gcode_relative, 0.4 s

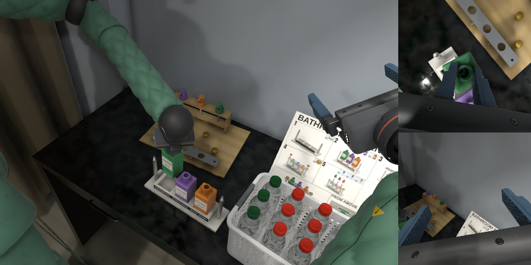R 582 -512 629, 71 67 -21, 68 -59 43, 110. L 569 -120 200, 27 35 -90, 78 -62 -1, 23. Base. Camera 129 -574 896, 55 44 -71, 66 -75 5

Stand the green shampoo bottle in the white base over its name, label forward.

T1 G91 G1 X-0.2 Y1.4 Z0.6
T2 G91 G1 X-21.3 Y-2.4 Z-31.7 A0.8 B-1.1 C4.1 S0.4
M100 (base) 0.0 0.1 0.0
